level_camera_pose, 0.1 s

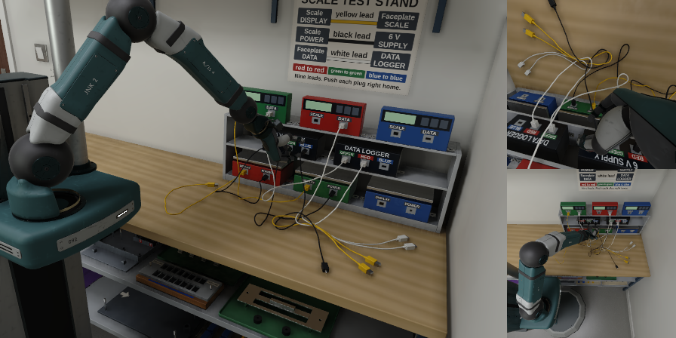R 157 354 1071, 87 9 48, -14 99 7, 17, tips 15 24 124, 16 70 125, 6 44 74. Base. Camera 584, 2 37 93, 100 -5 0
R539589518587509548486599507017t500500500i500500500m500500500 B500500500

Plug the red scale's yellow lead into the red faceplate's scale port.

R527589516588507546484597516018i500501500
